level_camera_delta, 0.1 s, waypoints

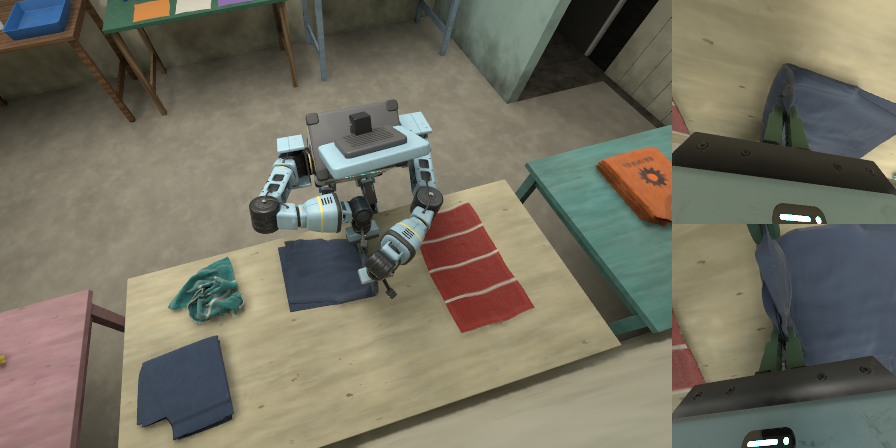R 61 1094 524, 7 97 -24, -96 0 -29, 7. L 89 1092 407, -4 99 16, -96 1 -28, 6. Base. Camera 2000, -3 86 50, 100 4 0

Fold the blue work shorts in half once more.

R499499500500500500498 L498500500500500500499 B504446500
